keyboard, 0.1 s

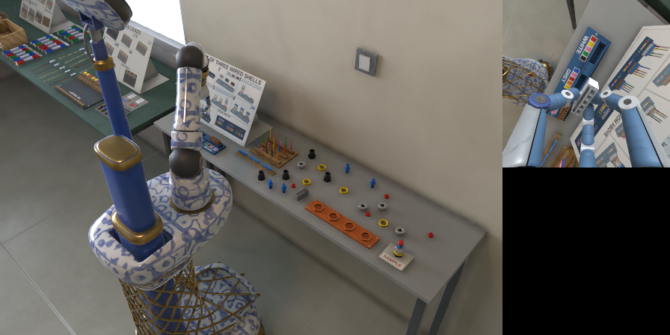R -284 1182 1749, -15 98 11, 69 3 72, 16, tips 0 -20 146, 10 10 143, -10 10 143. Base. Camera 2099, -3 66 75, 100 4 0

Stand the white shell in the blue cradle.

> x15 B -1 14 0.0
